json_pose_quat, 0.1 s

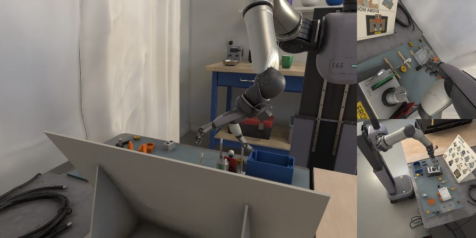R 497 -275 865, 1 0 -100, 11 -99 0, 81, tips 13 -30 91, 18 108 92, 3 108 94, -10 108 91. Base. Camera 1098 -103 1146, -85 -43 -31, -45 89 0
{"arm": {"position": [0.497, -0.275, 0.865], "rotation": [0.000, -0.998, -0.057, -0.003], "gripper": 0.081, "thumb": [0.013, -0.030, 0.091], "index": [0.018, 0.108, 0.092], "middle": [0.003, 0.108, 0.094], "ring": [-0.010, 0.108, 0.091]}, "base": [0.000, 0.000, 0.000]}

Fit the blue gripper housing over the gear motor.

{"arm": {"position": [0.494, -0.273, 0.883], "rotation": [0.001, -0.999, -0.043, -0.002], "thumb": [0.013, -0.019, 0.099], "index": [0.018, 0.095, 0.101], "middle": [0.003, 0.098, 0.101], "ring": [-0.011, 0.098, 0.098]}}
